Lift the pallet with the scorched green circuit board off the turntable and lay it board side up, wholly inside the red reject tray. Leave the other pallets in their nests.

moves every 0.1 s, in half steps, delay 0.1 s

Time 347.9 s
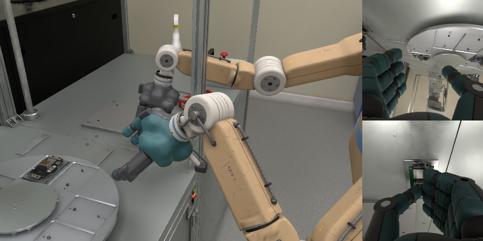C528 R476646515482598497475492404001t500485680i543511683m514511683r486511683l457511683e571593512 L471614423437567539463519409083t500557681i543448683m514448683r486448683l457448683e555622350

R506470500
R506466500
R506468498
R506478500
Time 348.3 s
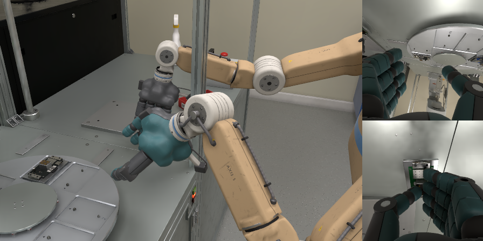C528 R476642515482598497475492403001t500485680i543511683m514511683r486511683l457511683e571593512 L471614423437567539463519409083t500557681i543448683m514448683r486448683l457448683e555622350

R506490500
R504494501
hold
hold
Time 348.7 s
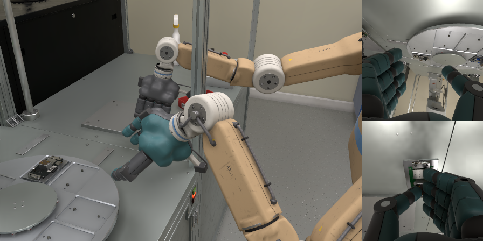C528 R476640515482598497475492403001t500485680i543511683m514511683r486511683l457511683e571592513 L471614423437567539463519409083t500557681i543448683m514448683r486448683l457448683e555622350

hold
hold
R508494499
R511492501
R511492501
